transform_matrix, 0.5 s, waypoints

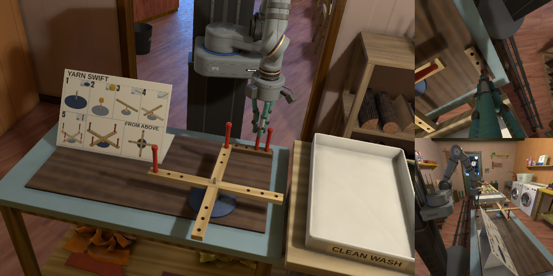R 391 125 102, 0 0 -100, -100 -4 0, 16. Base. Camera 1429 -83 820, -81 3 -59, 0 100 6
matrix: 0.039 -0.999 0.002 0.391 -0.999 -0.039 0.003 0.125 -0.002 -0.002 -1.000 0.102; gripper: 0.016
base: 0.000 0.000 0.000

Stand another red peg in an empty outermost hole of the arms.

matrix: 0.040 -0.999 0.003 0.395 -0.999 -0.040 0.003 0.124 -0.003 -0.003 -1.000 0.125; gripper: 0.008
